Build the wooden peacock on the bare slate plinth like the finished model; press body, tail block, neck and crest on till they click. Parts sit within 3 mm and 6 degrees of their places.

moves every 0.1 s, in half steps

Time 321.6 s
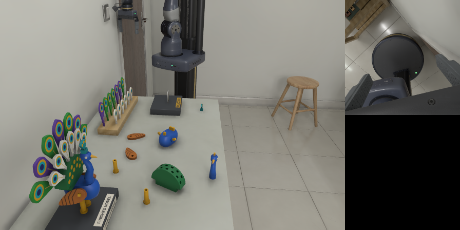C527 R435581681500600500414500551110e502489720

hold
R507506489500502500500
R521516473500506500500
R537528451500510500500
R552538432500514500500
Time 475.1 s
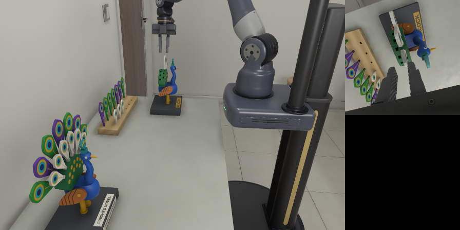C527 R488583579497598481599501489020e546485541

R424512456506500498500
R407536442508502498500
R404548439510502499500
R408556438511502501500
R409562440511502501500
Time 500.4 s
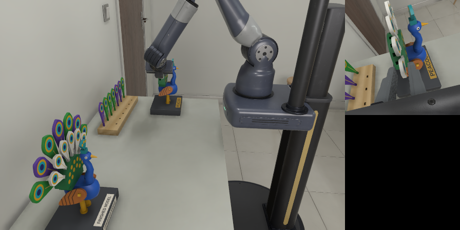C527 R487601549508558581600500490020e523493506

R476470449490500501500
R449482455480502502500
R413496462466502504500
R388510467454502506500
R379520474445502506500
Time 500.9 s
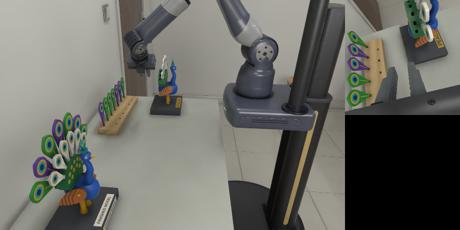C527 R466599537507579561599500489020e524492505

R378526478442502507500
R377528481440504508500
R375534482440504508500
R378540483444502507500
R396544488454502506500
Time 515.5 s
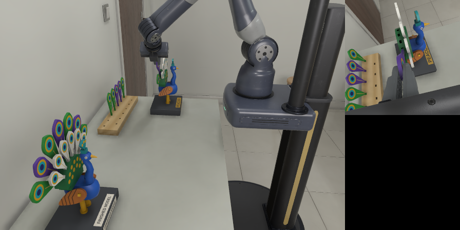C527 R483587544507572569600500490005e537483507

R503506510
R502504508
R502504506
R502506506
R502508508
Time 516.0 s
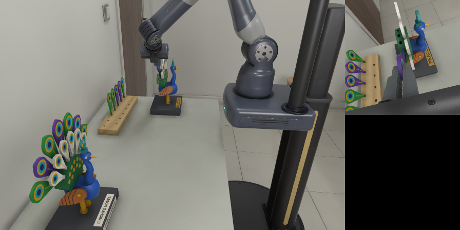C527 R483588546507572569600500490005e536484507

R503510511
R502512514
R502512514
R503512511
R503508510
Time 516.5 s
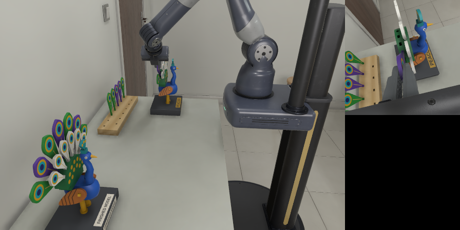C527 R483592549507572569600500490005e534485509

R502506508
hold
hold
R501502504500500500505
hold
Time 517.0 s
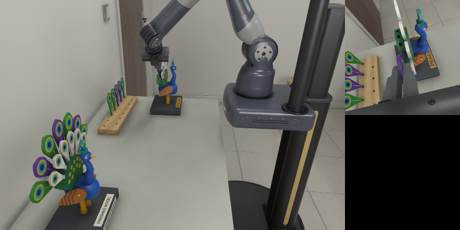C527 R483592549507572569600500490010e533485509

hold
R502500501
R502490493
R499476477
R495462464
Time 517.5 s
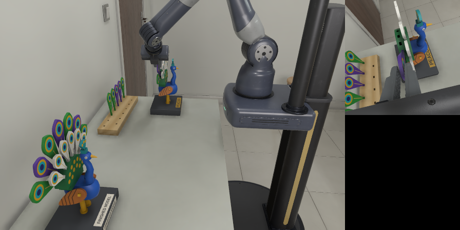C527 R483589547507572569600500490010e535484508

R494456458498500501500
R481466464494500500500
R459484475487502500500
R432510489480502502500
R408530499470502503500
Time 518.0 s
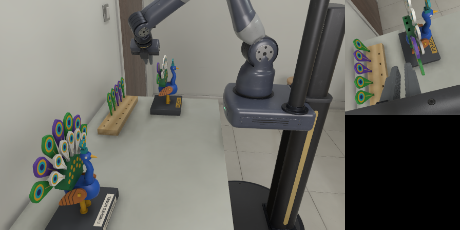C527 R471586539507580560599500489010e535484507

R397544506462502505500
R394550509456502505500
R395554513454502506500
R400556514454502506500
R402562513456502507500
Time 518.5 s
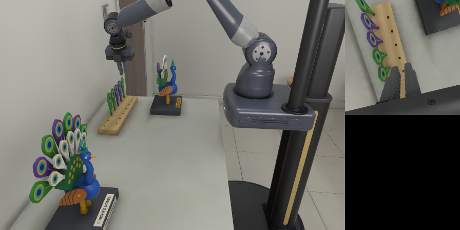C527 R443600541505597523599498487010e516500517

R406564514460502506500
R424564513466502504500
R446562508474502504500
R472546504484502503500
R490520501
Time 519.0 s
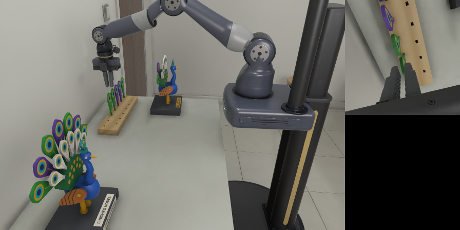C527 R427615543503600500599497486010e502521527

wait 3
R502498501
hold
R502496501
hold
hold
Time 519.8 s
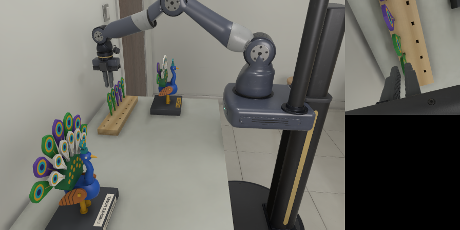C527 R427615543502600500599498486010e502522527

hold
R501508489500498500510
R500518479
R501528475
R501534481501500502500
R501540489
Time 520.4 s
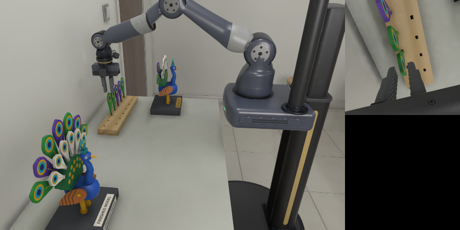C527 R427620539502600500599498487020e501524525

R503538495
R502522499
hold
hold
R502498501500500500486
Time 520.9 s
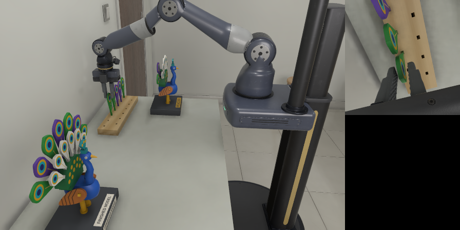C527 R427626538502600500599498487020e499527525

hold
hold
R502498499
R502494499
R502476499
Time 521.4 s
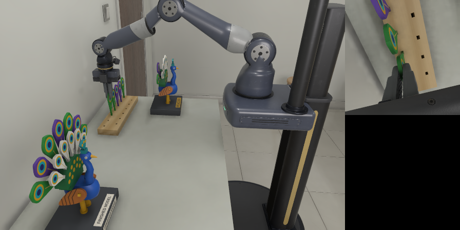C527 R427625538502600500599498487005e499526525

R502452501
R507426502
R516408505
R538400509502500499500
R561402515508500500500
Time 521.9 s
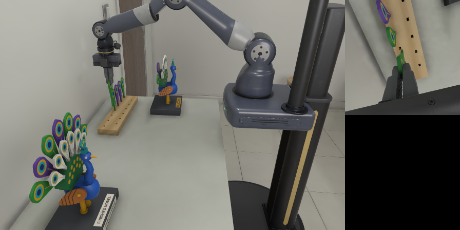C527 R431606539502600501599498487005e506513524

R578410522516498499500
R590416527522498497500
R599426529526498496500
R604432531530498497500
R608440532530496497500
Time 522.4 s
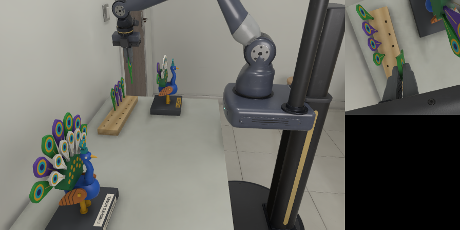C527 R454584547502598521599500488005e528490520

R608446532528496496500
R611454535522498497500
R607466534514500498500
R583488531
R556508527
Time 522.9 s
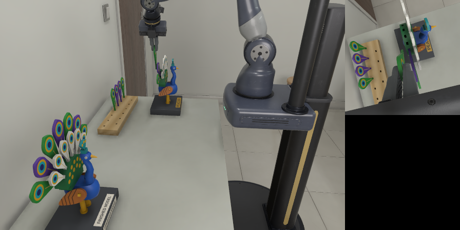C527 R481575555503593537600501490005e550477517

R528512517
hold
hold
hold
hold
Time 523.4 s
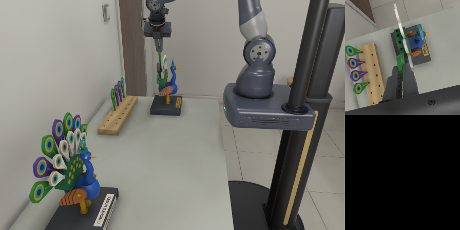C527 R485576558504593537599500490005e552477517

hold
R500500500
hold
R500500500
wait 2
R501506504
R500512506
R502512506
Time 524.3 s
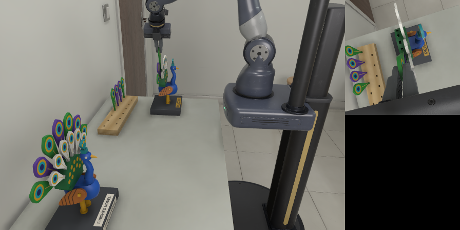C527 R484578558504593537599500490005e551477518

R502506506
R501506504
R501506504
R503508503
R501510504
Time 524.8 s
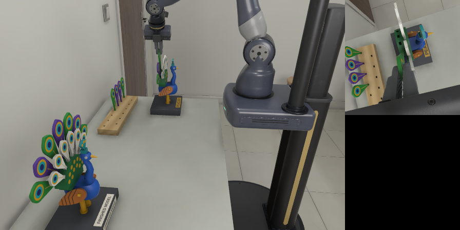C527 R484580559504593537599500490005e550478518

R502512506
R502514508
R502516508
R502516506
R502512506
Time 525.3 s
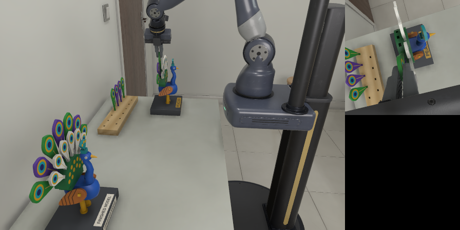C527 R484584561504593537599500490005e547479519

R501508504
R502504501
hold
hold
hold
R503502503500500500505
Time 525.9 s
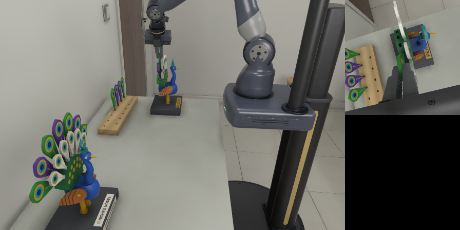C527 R484585561504593537599500490005e547479520

hold
R501502502
R500500500
R501486496
R500466487
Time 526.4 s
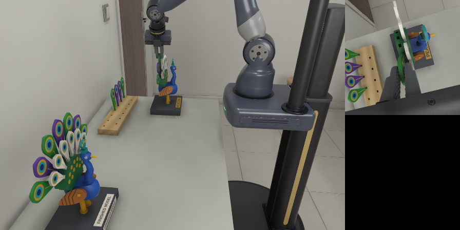C527 R484584561504593537599500490010e547479520

R498450480
R493442477
R476458484496500499500
R455488497492500500500
R430522509490502501500
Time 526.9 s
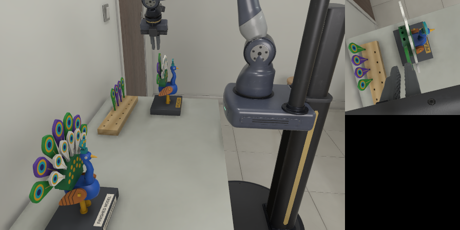C527 R479574557503594535599500490010e549478518

R410548519485502500500
R399564526480502502500
R400570528478502503500
R404572527478502503500
R406576527478502503500
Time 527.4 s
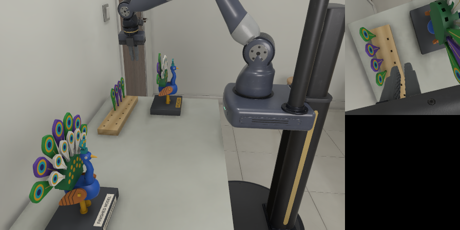C527 R453590563504598518599498488010e523495529

R408580528480502504500
R412584527480502504500
R425580523482502503500
R449574518488500502500
R474550510494500502500
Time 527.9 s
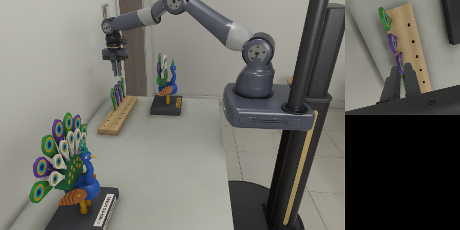C527 R432612569503600501599497487010e505524539

R490522503
hold
R502498499
hold
R500502494499500502510
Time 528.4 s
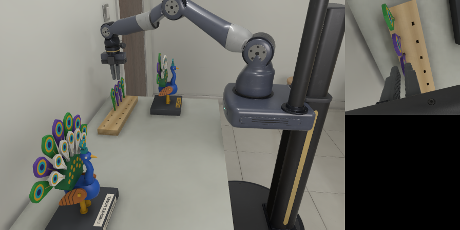C527 R431615569502600500599498487010e504527540

R499510484
R498520480
R499532477
R500536485
R502538493
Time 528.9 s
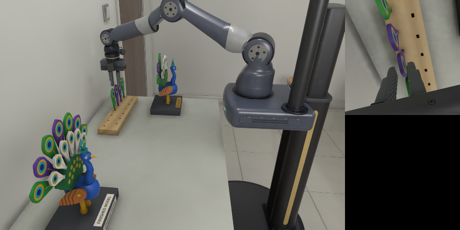C527 R430623564502600500599498487020e502529539

R501530498
hold
hold
hold
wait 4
R504498499500500500486
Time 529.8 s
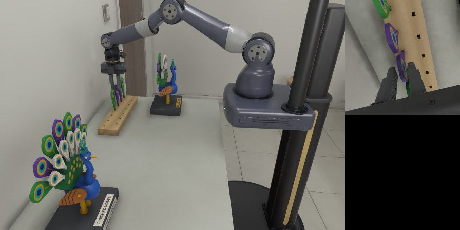C527 R430626564502600499599498487020e501531539

hold
hold
hold
R501486502
R501464502
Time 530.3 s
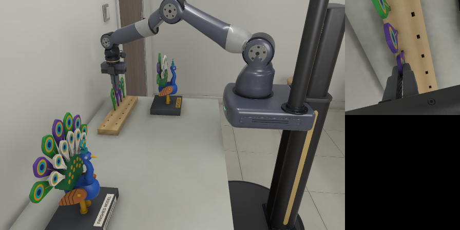C527 R430625564502600499599498487005e502530539

R509440501
R521426502
R540416507
R562414510
R581412513500498500500
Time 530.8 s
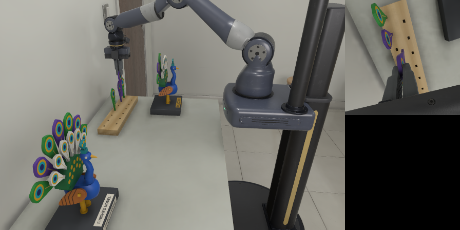C527 R438605566501600500599499487005e510514538

R588416513
R590418514500498500500
R594422515500498500500
R597426516500498500500
R599426516500498500500
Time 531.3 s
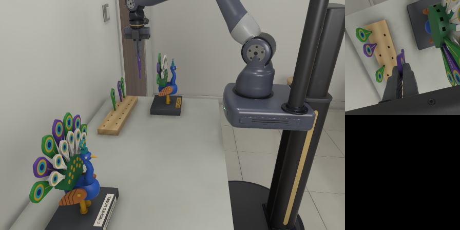C527 R462584570500600500599500489005e531491535

R596432515500498500500
R597440516
R581462513
R559488509
R535504506499498498500
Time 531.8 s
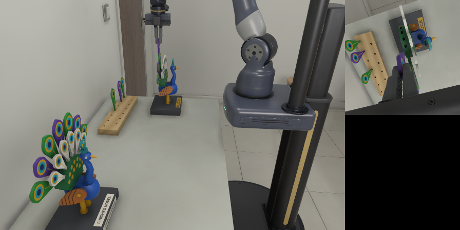C527 R484572574499600500599500490005e549480531

hold
hold
hold
hold
R502500499
hold
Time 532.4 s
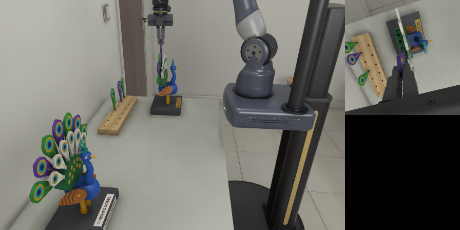C527 R486573574500600500600500490005e550480531

R500506500
R498512501
R498512501
R500510500
R502508499
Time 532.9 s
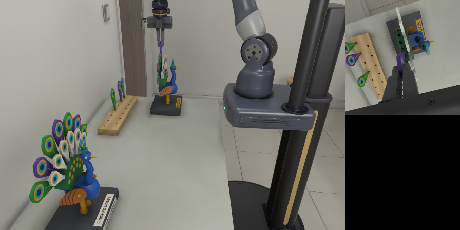C527 R485575574500600500600500490005e549481531

R502508499
R502508499
R502508499
R502512499
R500516500
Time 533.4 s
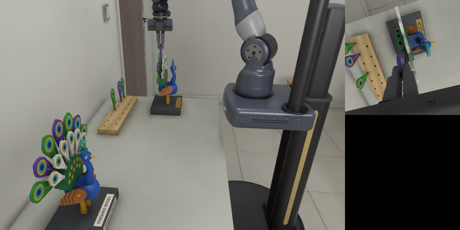C527 R485578574500600500600500490005e548481532

R500518500
R502518499
R502514499
R502508499
hold
R502502499
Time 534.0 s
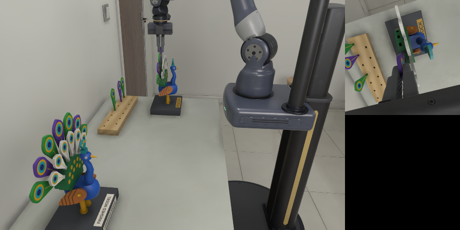C527 R485582574500600500600500490005e547482533

hold
hold
R502502499500500500505
hold
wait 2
R500488500
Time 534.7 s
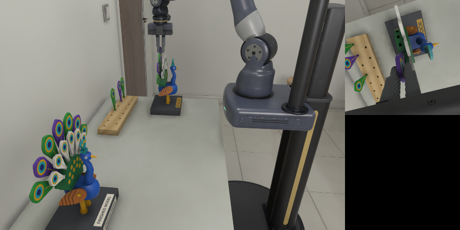C527 R485582574500600500600500490010e547482533

R500466500
R500448500
R499440498
R486450496
R465478490
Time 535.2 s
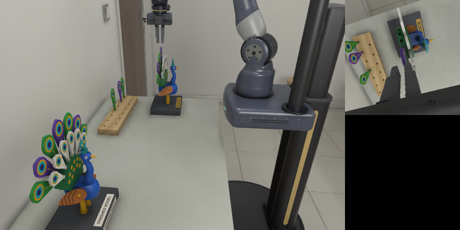C527 R484570574500600500600500490010e550480530

R442510482500502500500
R422536476
R410552473
R410560471500502500500
R408566472
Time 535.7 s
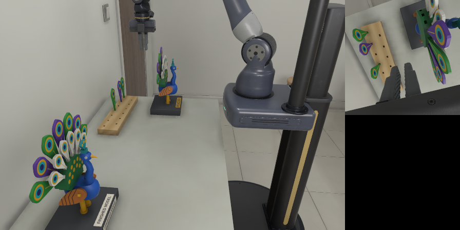C527 R463580567501600500599499489010e533489533

R410568473500502500500
R412572472500502500500
R417572473500502500500
R417576475500502500500
R422578478
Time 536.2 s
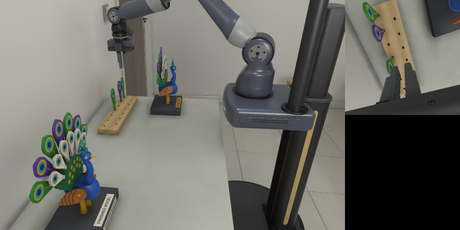C527 R439600560502600500599498487010e512509534

R435576480
R456564486501502502500
R477546492
R491520499
R500502500
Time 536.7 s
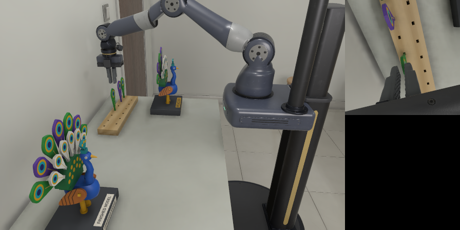C527 R429615556502600500599498486010e503524534

hold
hold
R501508491500500500510
R501518481
R501530477498500501500
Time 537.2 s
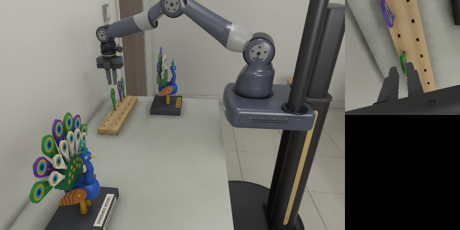C527 R428617554502600500599498486020e502524533

R502536479
R503538489
R503536495
R502522501
hold
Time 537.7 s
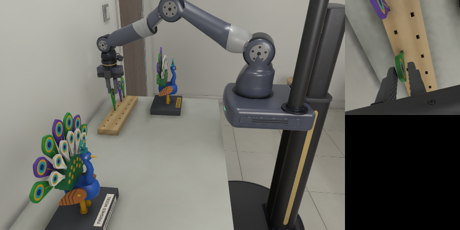C527 R429626551502600499599498486020e500528532

hold
R502498499
R502498499500500500486
hold
hold
hold
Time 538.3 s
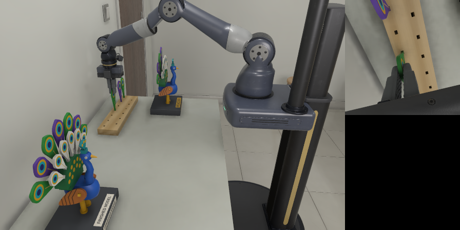C527 R429626551502600499599498486005e500528532

R502494499
R502474499
R503448503
R514430510498500501500
R530422522494498500500
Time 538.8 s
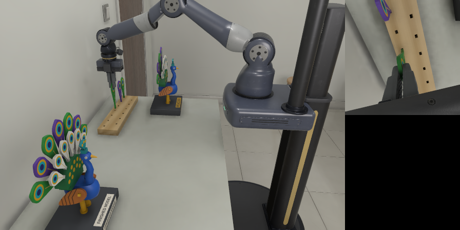C527 R429616552501600499599498486005e503522532

R551418539490498501500
R568416552488500502500
R578418558486500502500
R581420559484498501500
R583424560482498501500
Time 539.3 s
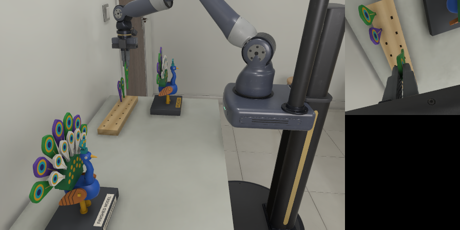C527 R447595566500599487599499488005e518505540

R586426562482498503500
R585432560484498503500
R588434561484498501500
R593436564484498501500
R594444561484498503500
